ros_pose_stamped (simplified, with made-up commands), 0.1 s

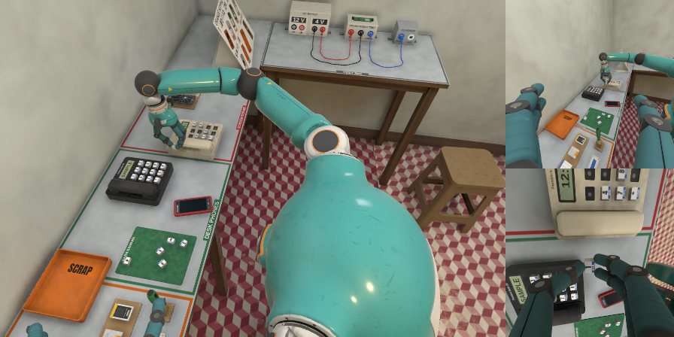R 569 -308 106, -14 -1 -99, -98 -15 14, 12, tips 0 -15 145, 12 14 147, -12 14 146. L 326 286 421, 57 -81 -17, -82 -55 -14, 126, tips 0 75 145, 12 -74 147, -12 -74 147. Base. Camera 103 334 879, 18 -61 -77, -96 -29 0
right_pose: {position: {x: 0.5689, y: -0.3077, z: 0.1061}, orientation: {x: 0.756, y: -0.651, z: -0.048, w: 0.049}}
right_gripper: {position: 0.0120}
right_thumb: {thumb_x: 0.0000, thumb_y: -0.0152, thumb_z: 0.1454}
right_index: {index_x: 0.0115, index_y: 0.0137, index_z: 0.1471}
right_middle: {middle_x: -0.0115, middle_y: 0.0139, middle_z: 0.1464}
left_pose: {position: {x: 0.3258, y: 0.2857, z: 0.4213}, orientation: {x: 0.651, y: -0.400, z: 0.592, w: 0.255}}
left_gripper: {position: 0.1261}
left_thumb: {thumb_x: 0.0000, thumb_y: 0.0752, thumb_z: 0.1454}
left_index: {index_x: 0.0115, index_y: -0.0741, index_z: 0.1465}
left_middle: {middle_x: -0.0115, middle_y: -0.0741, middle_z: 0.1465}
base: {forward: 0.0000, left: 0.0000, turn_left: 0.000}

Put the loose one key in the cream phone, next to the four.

right_pose: {position: {x: 0.5697, y: -0.3669, z: 0.1031}, orientation: {x: 0.750, y: -0.657, z: -0.055, w: 0.060}}
right_gripper: {position: 0.0000}
right_thumb: {thumb_x: 0.0000, thumb_y: -0.0103, thumb_z: 0.1438}
right_index: {index_x: 0.0115, index_y: 0.0094, index_z: 0.1458}
right_middle: {middle_x: -0.0115, middle_y: 0.0114, middle_z: 0.1459}
left_pose: {position: {x: 0.3260, y: 0.2859, z: 0.4212}, orientation: {x: 0.652, y: -0.400, z: 0.592, w: 0.255}}
base: {forward: -0.0001, left: -0.0002, turn_left: 0.000}
